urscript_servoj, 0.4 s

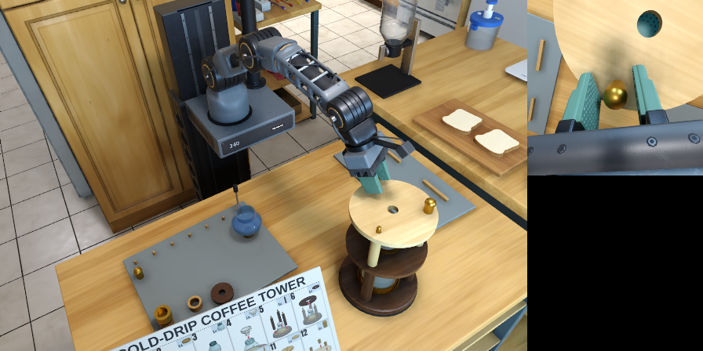R joints -2 49 45 12 63 150, 729 57 1168, 37 20 -91, 48 -88 0, 36. Torso joints 592. Base. Camera 1201 -455 1837, -65 32 -69, 50 86 -7
servoj([-0.0328, 0.8638, 0.7940, 0.2129, 1.0992, 2.6169])
rq_move(156)
set_torso([0.592])
set_base([0.000, 0.000, 0.0000])

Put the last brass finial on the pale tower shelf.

servoj([-0.0245, 0.8553, 0.6974, 0.2069, 1.1951, 2.6391])
rq_move(140)
set_base([0.000, 0.000, 0.0003])
